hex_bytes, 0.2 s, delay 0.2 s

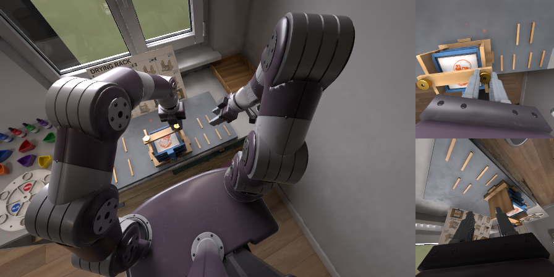R 29 555 392, -55 82 15, -25 0 -97, 48. L -133 593 374, 1 100 0, 99 -1 15, 24. Base. Camera 781, 0 88 47, 100 0 0

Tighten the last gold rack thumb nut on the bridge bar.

8008008008008008007E3800800800800800800FF8800800800
